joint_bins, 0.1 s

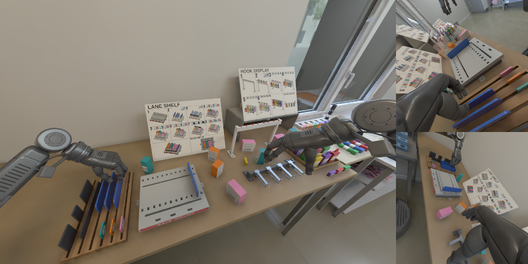R joints 110 105 -81 121 116 -80 -25, 296 -397 211, 0 0 -100, 71 71 0, 96, tips 15 -12 123, 21 106 124, 4 106 125, -13 107 122, -28 104 102. L joints 70 39 -53 82 99 -86 -53, 510 169 91, 0 0 -100, 1 100 0, 16, tips 15 -32 124, 24 -62 125, 6 -62 125, -10 -40 66, -21 -39 60. Torso joints 270. Base. Head -18 31. Camera 107 -29 529, 79 -27 -56, -31 -95 2

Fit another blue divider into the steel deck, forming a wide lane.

128 128 128 128 128 128 128 255 128 128 128 128 128 128 128 128 128 128 128 128 128 128 128 126 128 128 128 127 129 127 43 128 128 128 128 128 128 128 128 128 128 128 128 128 128 128 128 128 128 128 128 128
